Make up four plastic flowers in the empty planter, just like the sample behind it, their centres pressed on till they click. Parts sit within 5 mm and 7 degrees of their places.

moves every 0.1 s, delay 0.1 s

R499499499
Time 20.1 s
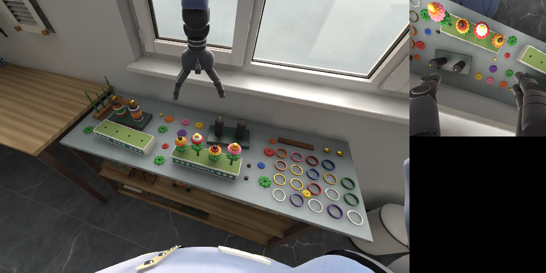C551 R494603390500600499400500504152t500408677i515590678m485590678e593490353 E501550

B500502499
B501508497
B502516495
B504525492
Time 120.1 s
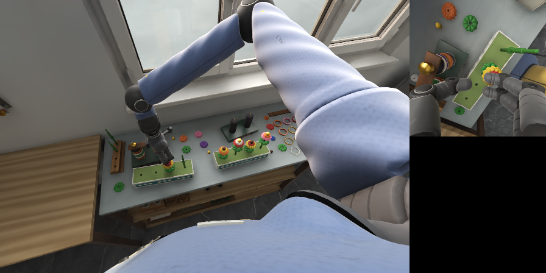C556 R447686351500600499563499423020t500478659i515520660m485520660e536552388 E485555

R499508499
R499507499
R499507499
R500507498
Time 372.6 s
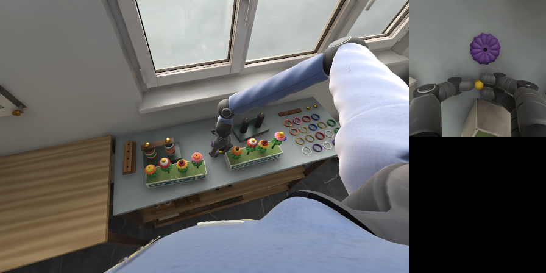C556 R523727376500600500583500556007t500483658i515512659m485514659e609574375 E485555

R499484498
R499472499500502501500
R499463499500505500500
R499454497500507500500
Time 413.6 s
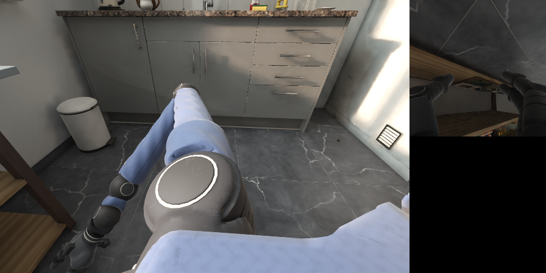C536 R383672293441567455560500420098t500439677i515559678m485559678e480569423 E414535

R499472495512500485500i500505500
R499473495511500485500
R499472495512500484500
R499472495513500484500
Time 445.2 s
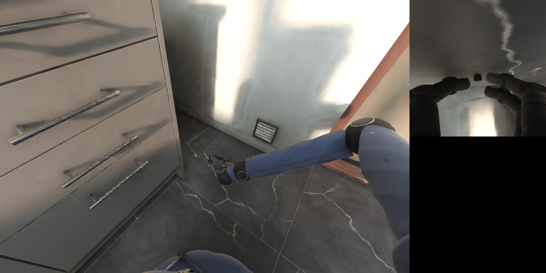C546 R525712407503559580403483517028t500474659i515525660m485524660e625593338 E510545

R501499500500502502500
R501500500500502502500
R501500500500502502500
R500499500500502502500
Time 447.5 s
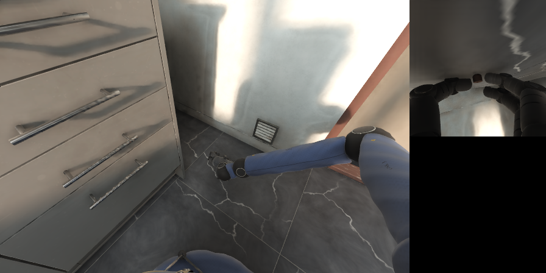C546 R525713413505560580405478522023t500477658i515522660m485522660e626598335 E510545

hold
Rt500498501i500501501
hold
Rt500497501
hold
hold
R500501500i500502501
hold
hold
R500502500
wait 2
R500501499t500505501i500496501m500495500
R500500499
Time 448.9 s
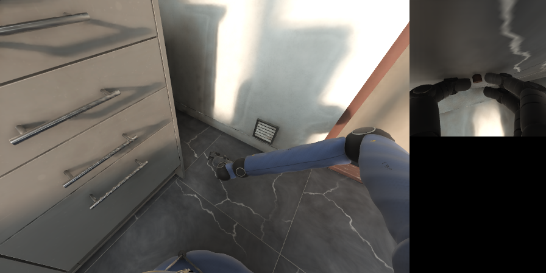C546 R525713413505560580405478522023t500476659i515522660m485522660e626598335 E510545

Rt500505500i500495500m500495500
Rt500504500i500494500m500495500
R501500500t500503500m500495500
Rt500503500i500494500m500495500
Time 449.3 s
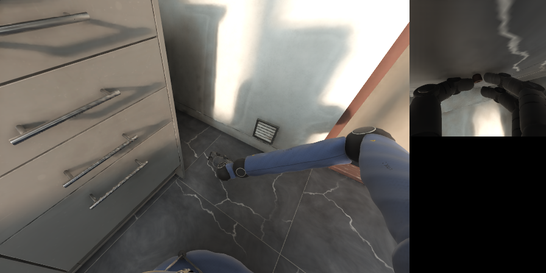C546 R525713412504560580405477522013t500482659i515520661m485515660e626598335 E510545

Rt500504499i500494499m500495500
Rt500504499i500493499m500495500
Rt500504500i500497499m500495500
Rt500499499i500497498m500500499
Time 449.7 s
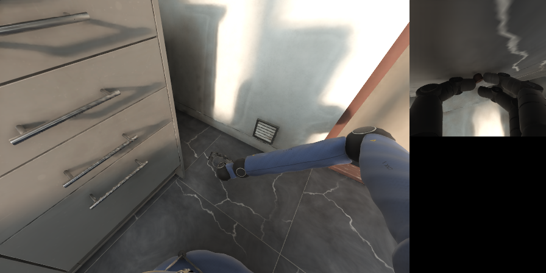C546 R525713412504560580405477522006t500486659i515519661m485509660e626598335 E510545

Rt500500499i500496498m500500499
Rt500500498
Rt500502499i500494498m500499499
hold
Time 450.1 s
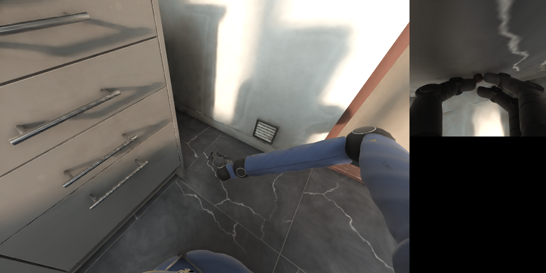C546 R525713412504560580405477522007t500485658i515520661m485509659e626598335 E510545

Rm500499500
hold
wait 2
R501500500
R501499500
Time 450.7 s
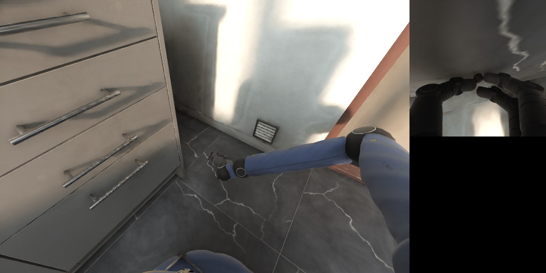C546 R525713413504560580405477522005t500486658i515519661m485509659e626598335 E510545

R501497500
R501496500
R500494500t500501500
R500494500i500497499
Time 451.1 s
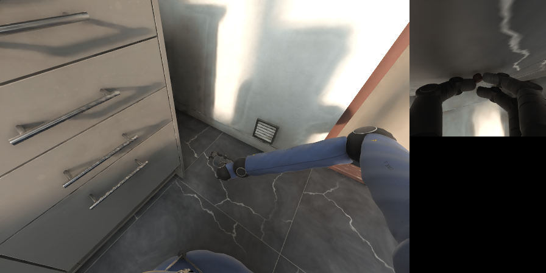C546 R525712412504560580405478522005t500485658i515518660m485509659e626598335 E510545

R500494500
R500495500t500501499e501499500
R500496500e500499500
hold
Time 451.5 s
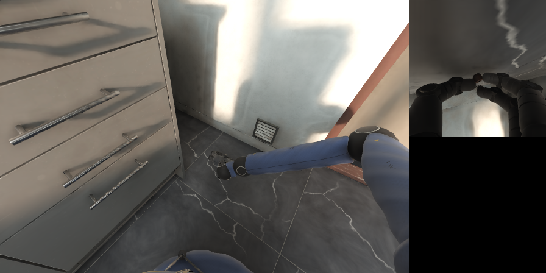C546 R525710413504560580405478522006t500485659i515518660m485509659e627597335 E510545

hold
hold
hold
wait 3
R500498498496501500500
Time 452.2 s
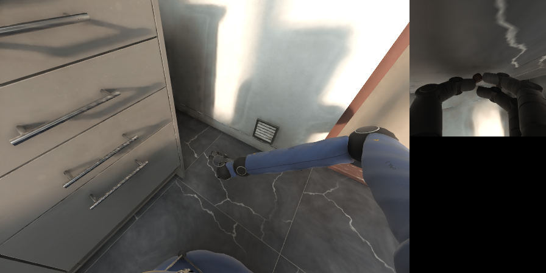C546 R525710412504560580405478522006t500485659i515518660m485509659e627597335 E510545

R500496495492502501500
R502495493488503503500e517543468
R502494493487503503500e510545469
R503494493486504503500e500547472
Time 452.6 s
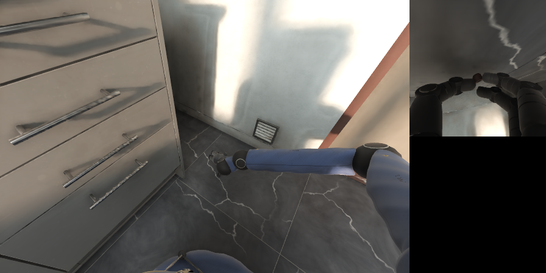C546 R526709410505571570407478528006t500485659i515518660m485508659e633612323 E510545

R504495492486504503500e490539481
R504495492485505503500e484522497
R503495491483505503500e481505511
R503494491482505503500t500502499e480496517
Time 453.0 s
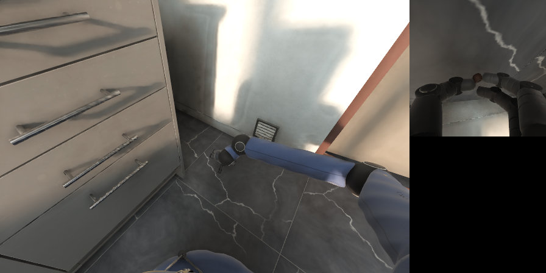C546 R527708405504585553410480538006t500485659i515517660m485508659e629622320 E510545

R502495491482505503500e483486521
R502496492483505503500e486476524
R501497492483505502500e489471525
R502498492483505503500e490471523
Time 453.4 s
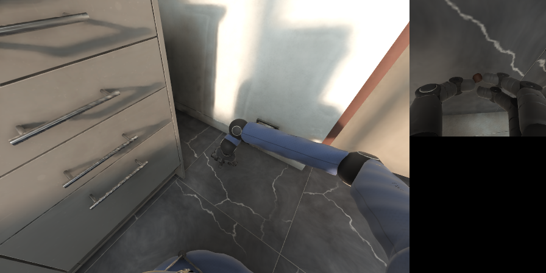C546 R528707401502595532414486548005t500485659i515518660m485508659e624614328 E510545

R502498492483504503500e492472520
R502499492484504503500e492474518
R502500492484504503500e491475517
R502502492483504503500e490478515
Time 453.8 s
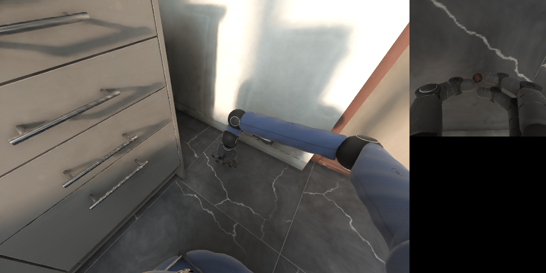C546 R529707397499599512417493555005t500485659i515518660m485508659e622606334 E510545

R503502492482505504500e489480514
R503503491481505504500e488483513
R503503491481505504500e486485513
R503503491482505504500e484487513
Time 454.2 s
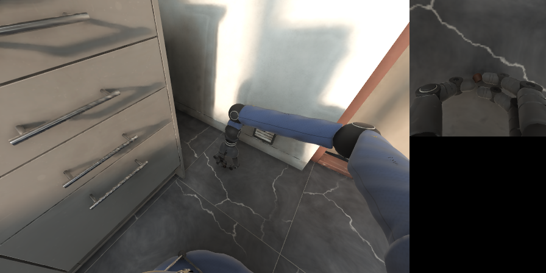C546 R531709392493598484422504562005t500485659i515518660m485508659e617596341 E510545

R503502492484504504500e485487512
R502502493487503503500e486489510
R502501495490503502500e487492509
R501501497492502502500e488495507
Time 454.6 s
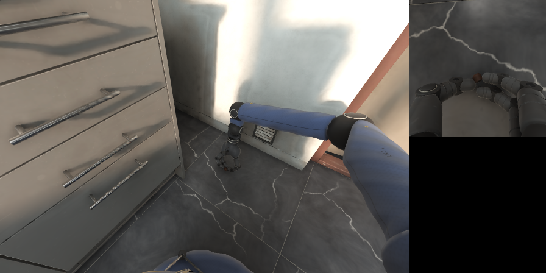C546 R532710388487593466425513565005t500485659i515518660m485508659e612590345 E510545

R501503497494501501500e489498505
R501505498e492498504
R501507498499500500500e495496503
R500506500e495497503
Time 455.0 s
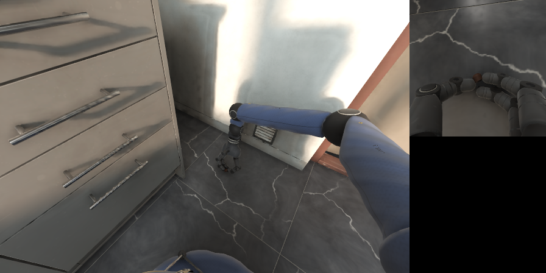C546 R532713387485591461426516565005t500485659i515518660m485508659e609588347 E510545

R500503500e497499501
hold
hold
hold
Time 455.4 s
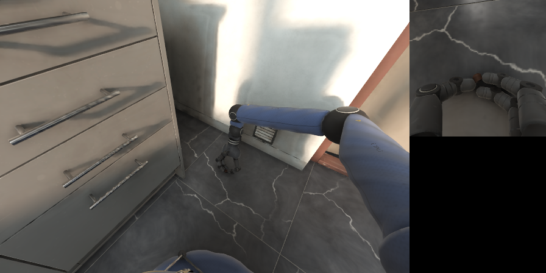C546 R532714387485591461426516565005t500485659i515518660m485508659e609588347 E510545

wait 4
R500500500e497496502
Re496496503
hold
hold
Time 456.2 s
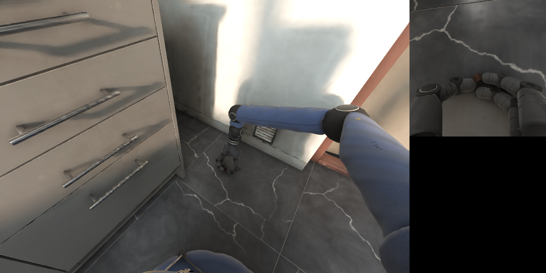C546 R532714387485591461425516565005t500485659i515518660m485508659e608586348 E510545

Rt500501500i500499500
Rt500499500i500499500
Rt500498500i500501500m500502500
Rt500497500i500503500m500503500
Rt500496499i500505499m500505500
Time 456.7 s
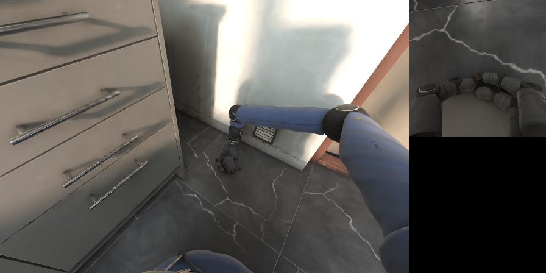C546 R532714387485591461425516565007t500483659i515518661m485508658e608586348 E510545

Rt500494500i500506500m500513501
Ri500503500m500515502
Ri500499500m500515503
Rm500512503
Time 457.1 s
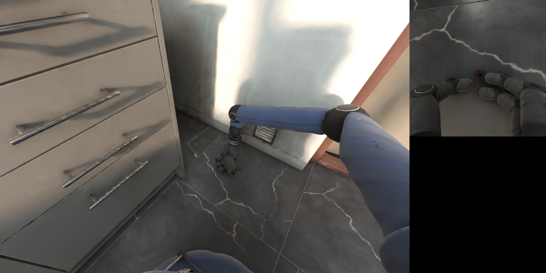C546 R532714387485591461426516565020t500478659i515523661m485517657e609586348 E510545

Rm500511504
hold
hold
Rm500508505
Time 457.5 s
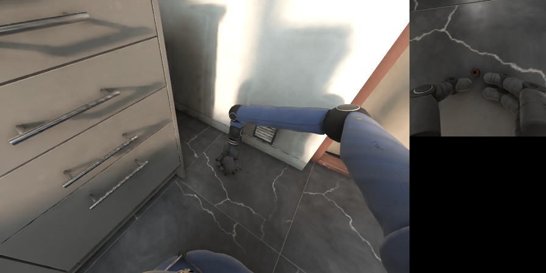C546 R532714387485591461426516565022t500477659i515521660m485522658e609586348 E510545

Rm500508505
hold
R499501499499500500500m500508506
hold
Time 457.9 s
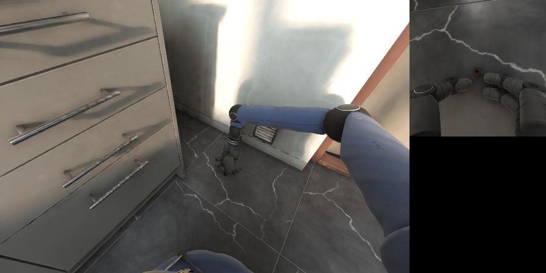C546 R532714387485591461426516565022t500477659i515521660m485522658e609586348 E510545

hold
hold
hold
hold
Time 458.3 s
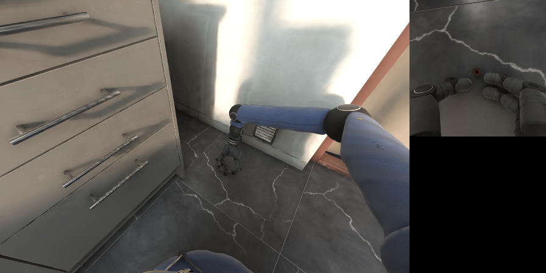C546 R532713388485591461426516565022t500477659i515521660m485522659e609586348 E510545

Rm500508506
hold
R498502499
hold
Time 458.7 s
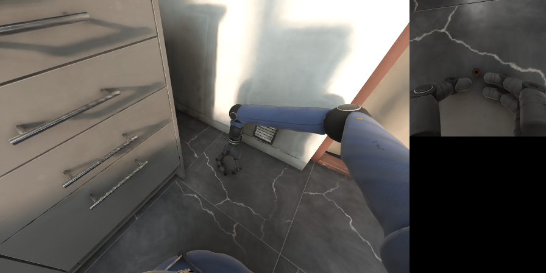C546 R532713388485591461426516565022t500477659i515521660m485521660e609586348 E510545

Rm500509505
hold
hold
hold
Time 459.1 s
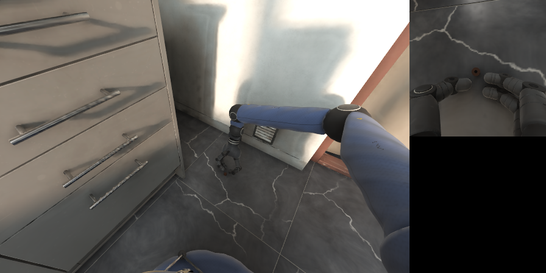C546 R532713388485591461426516565022t500477659i515521660m485521660e609586348 E510545

Rm500510505
hold
hold
hold
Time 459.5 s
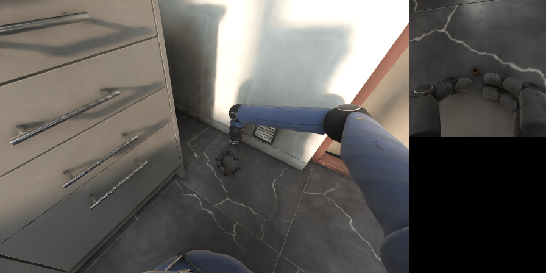C546 R532713388485591461426516565022t500477659i515521660m485521660e609586348 E510545

hold
hold
Rm500511505
hold
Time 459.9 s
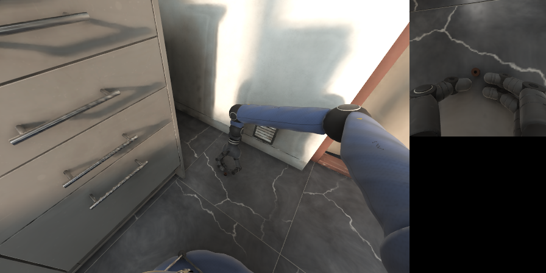C546 R532713388485591461426516565022t500477659i515521660m485521660e609586348 E510545

hold
hold
hold
hold
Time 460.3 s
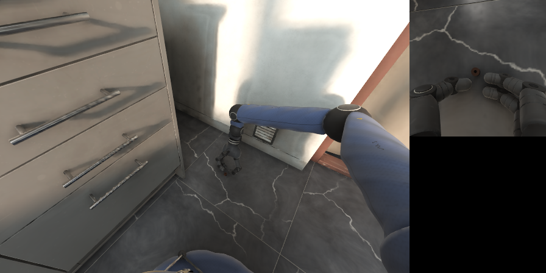C546 R532713388485591461426516565022t500477659i515521660m485521660e609586348 E510545

Rm500511505
hold
hold
hold
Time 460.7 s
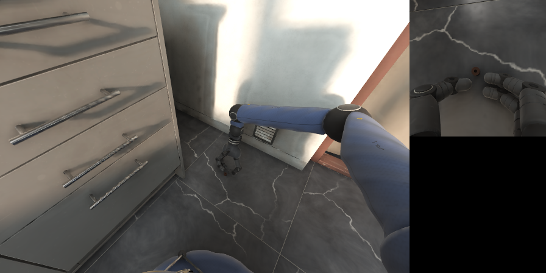C546 R532713388485591461426516565022t500477659i515521660m485521660e609586348 E510545

hold
hold
hold
Rm500512505
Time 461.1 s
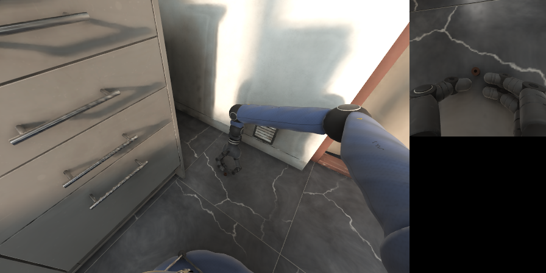C546 R532713388485591461426516565022t500477659i515521660m485521660e609586348 E510545

hold
hold
hold
hold
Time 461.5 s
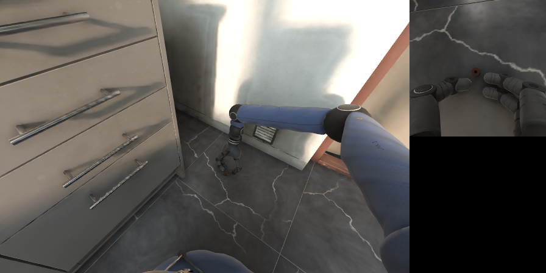C546 R532713388485591461426516565022t500477659i515521660m485521660e609586348 E510545

hold
hold
hold
hold
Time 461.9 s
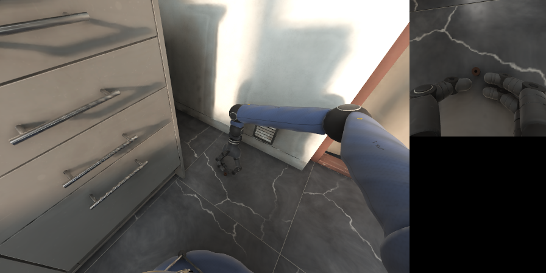C546 R532713388485591461426516566022t500477659i515521660m485521660e609586348 E510545

hold
hold
hold
hold
